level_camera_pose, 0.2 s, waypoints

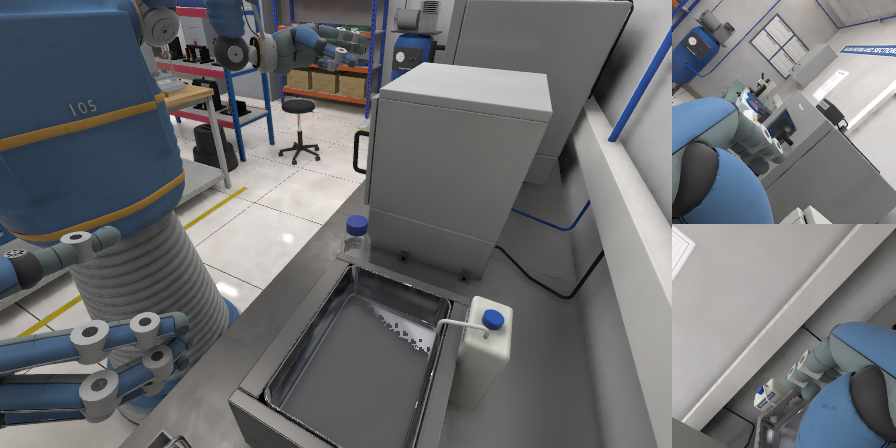R -233 268 243, 66 18 73, 72 12 -69, 154, tips 26 -17 196, 37 166 199, 7 168 200, -22 168 194. L 50 125 932, 97 16 -16, -18 9 -98, 154, tips 26 18 196, 41 -167 199, 11 -167 200, -18 -64 107. Camera 590, 1 60 80, 100 -1 0
R442567311566518573572512431154t500500500i500500500m500500500r500500500 L513531483597516484482509402154t500500500i500500500m500500500r500500500

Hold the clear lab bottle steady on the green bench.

R443568313568519571571511430138t500511502i500488501m500488500r500488500 L511533478597517483481512403135t500486502i500515501m500512500
